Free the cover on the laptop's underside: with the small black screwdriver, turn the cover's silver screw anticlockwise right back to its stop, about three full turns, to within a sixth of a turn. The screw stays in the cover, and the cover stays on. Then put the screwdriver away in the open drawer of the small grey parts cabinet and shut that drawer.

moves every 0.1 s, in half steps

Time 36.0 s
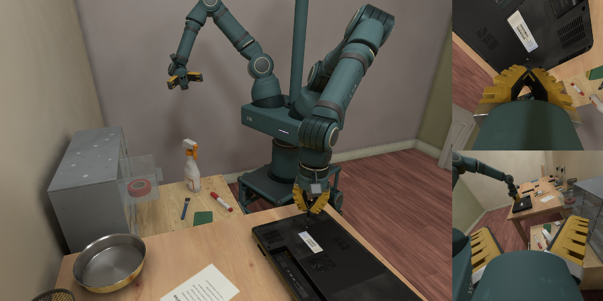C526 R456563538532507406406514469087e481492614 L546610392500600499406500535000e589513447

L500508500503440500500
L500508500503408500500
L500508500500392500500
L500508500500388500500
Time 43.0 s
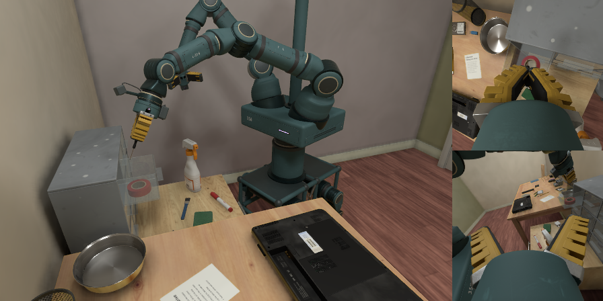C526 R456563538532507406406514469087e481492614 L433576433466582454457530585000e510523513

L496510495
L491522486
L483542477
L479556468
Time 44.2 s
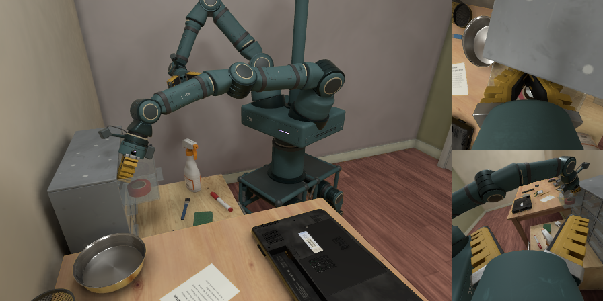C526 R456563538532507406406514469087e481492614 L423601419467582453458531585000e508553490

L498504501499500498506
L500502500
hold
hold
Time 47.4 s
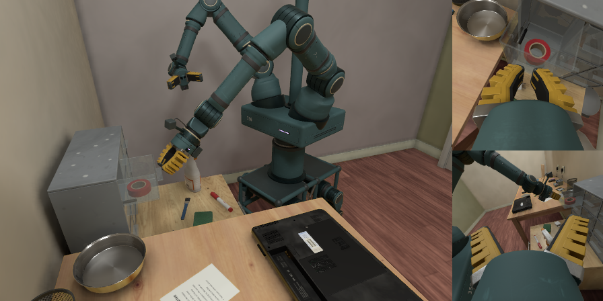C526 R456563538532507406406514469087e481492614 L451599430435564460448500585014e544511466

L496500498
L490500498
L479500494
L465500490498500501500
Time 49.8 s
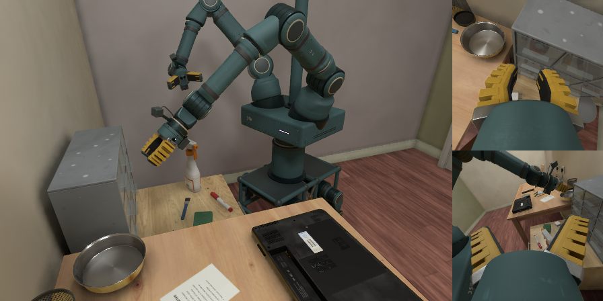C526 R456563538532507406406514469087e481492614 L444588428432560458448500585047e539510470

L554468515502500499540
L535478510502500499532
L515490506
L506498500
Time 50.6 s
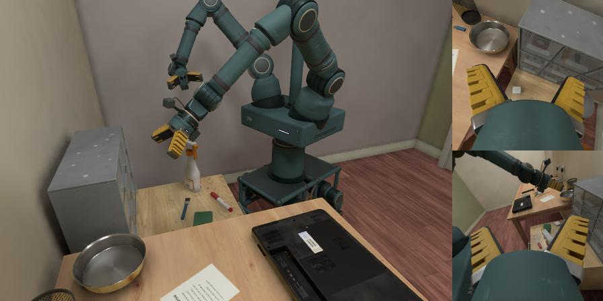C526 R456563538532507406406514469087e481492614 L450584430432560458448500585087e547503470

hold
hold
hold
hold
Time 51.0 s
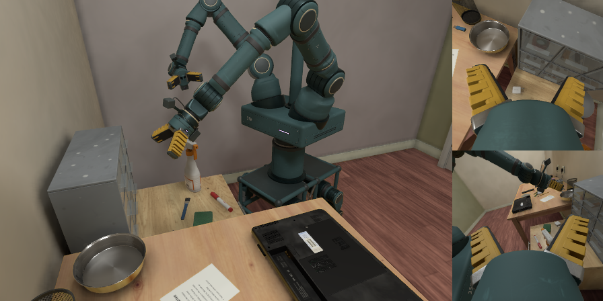C526 R456563538532507406406514469087e481492614 L450584430432560458448500585087e547503470

done
